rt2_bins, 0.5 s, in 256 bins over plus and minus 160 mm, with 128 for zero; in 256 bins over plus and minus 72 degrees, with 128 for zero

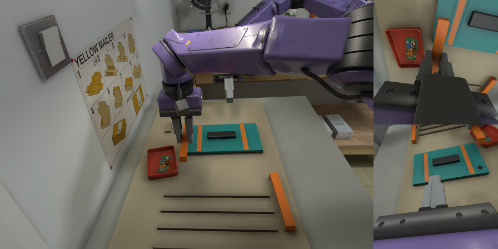R 494 -116 90, -2 89 -45, 100 2 0, 0. L 613 74 86, 0 0 -100, -100 -2 0, 17. Base. Camera 522 568 449, 14 -82 -55, -99 -10 -10

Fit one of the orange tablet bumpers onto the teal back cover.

0 128 128 128 128 128 128 255 114 93 110 128 128 128 255 128 128 128
